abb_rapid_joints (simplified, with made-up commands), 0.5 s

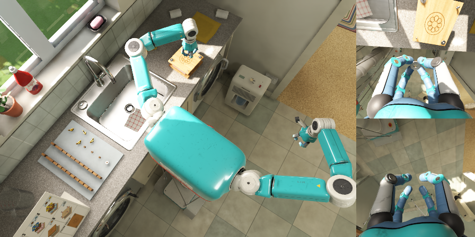R joints 116 84 -118 109 112 -72 96, 420 -381 230, 0 0 -100, 50 -86 0, 26, tips 0 -20 123, 20 0 123, 0 20 123, -20 0 123. L joints 81 77 -64 96 -80 98 92, 467 373 271, 1 0 -100, 59 81 1, 16, tips 0 14 123, 15 0 123, 0 -15 123, -14 0 122. Torso joints 557. Base. Camera -217 -121 1438, 26 24 -93, 62 -79 -3
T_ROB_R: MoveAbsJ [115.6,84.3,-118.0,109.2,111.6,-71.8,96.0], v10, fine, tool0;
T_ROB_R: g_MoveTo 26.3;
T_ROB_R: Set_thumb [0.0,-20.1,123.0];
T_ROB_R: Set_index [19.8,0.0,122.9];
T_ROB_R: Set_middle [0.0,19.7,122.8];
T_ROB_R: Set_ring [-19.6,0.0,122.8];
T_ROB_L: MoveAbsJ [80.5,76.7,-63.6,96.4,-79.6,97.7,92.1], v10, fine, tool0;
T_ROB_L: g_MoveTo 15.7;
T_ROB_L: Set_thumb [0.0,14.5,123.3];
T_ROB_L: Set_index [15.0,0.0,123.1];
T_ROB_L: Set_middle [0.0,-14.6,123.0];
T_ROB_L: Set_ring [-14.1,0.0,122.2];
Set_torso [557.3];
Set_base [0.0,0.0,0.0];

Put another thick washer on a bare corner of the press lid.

T_ROB_R: MoveAbsJ [115.4,84.0,-118.0,108.8,111.7,-71.8,95.7], v40, fine, tool0;
T_ROB_R: g_MoveTo 26.6;
T_ROB_R: Set_thumb [0.0,-20.0,122.6];
T_ROB_R: Set_index [20.0,0.0,123.0];
T_ROB_R: Set_middle [0.0,20.0,122.9];
T_ROB_R: Set_ring [-19.8,0.0,122.9];
T_ROB_L: MoveAbsJ [80.5,76.9,-63.5,96.6,-79.5,97.8,92.2], v30, fine, tool0;
T_ROB_L: g_MoveTo 0.6;
T_ROB_L: Set_thumb [0.0,5.5,118.9];
T_ROB_L: Set_index [2.8,0.0,116.5];
T_ROB_L: Set_middle [1.0,-3.4,117.8];
T_ROB_L: Set_ring [-4.7,0.0,117.8];
Set_base [18.6,-0.3,0.1];
